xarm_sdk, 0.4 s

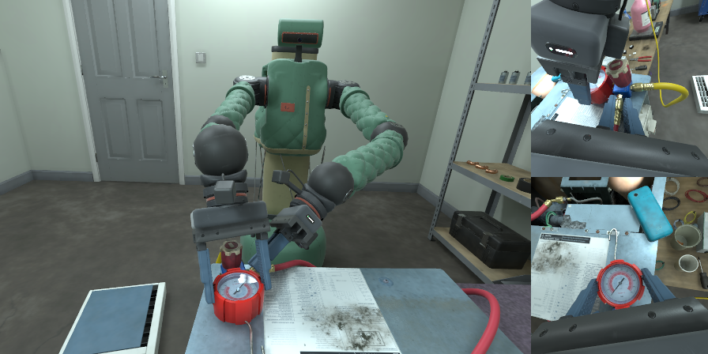R 1204 -203 37, 49 18 -85, 34 -94 0, 75. L 1129 -175 25, 51 -67 -53, -83 -24 -50, 15. Camera 1543 -183 336, -94 3 -34, 2 100 4
right.set_servo_cartesian([1203.8, -203.5, 37.0, -179.8, -31.7, 19.8])
right.set_gripper_position(578)
left.set_servo_cartesian([1129.1, -175.3, 24.6, -137.2, -43.2, -106.3])
left.set_gripper_position(113)

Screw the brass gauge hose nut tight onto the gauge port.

right.set_servo_cartesian([1204.2, -204.0, 37.4, -179.7, -31.8, 19.4])
right.set_gripper_position(502)
left.set_servo_cartesian([1131.1, -174.8, 26.0, -149.0, -47.5, -98.0])
left.set_gripper_position(229)
